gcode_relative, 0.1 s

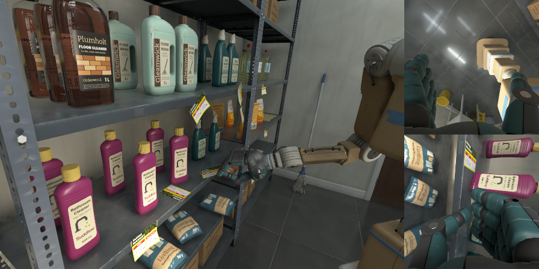R 456 -445 77, 81 -45 -38, 33 -19 93, 0, tips 0 -13 179, 43 10 184, 14 10 184, -14 10 184, -43 10 184. L 280 340 556, 0 0 -100, 0 -100 0, 156, tips 0 97 180, 43 -93 183, 14 -93 183, -14 -93 183, -43 -93 183. Camera 761 304 499, -24 -92 -31, -97 24 4

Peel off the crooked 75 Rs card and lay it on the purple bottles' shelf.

T1 G91 G1 X-5.2 Y-14.7 Z-2.7 A-0.2 B-0.2 C-3.7 S0.0
T1 M100 (middle) 0.0 -1.2 -0.7
T1 M100 (ring) 0.0 -0.9 -1.0
T1 M100 (little) 0.0 -1.0 -1.0
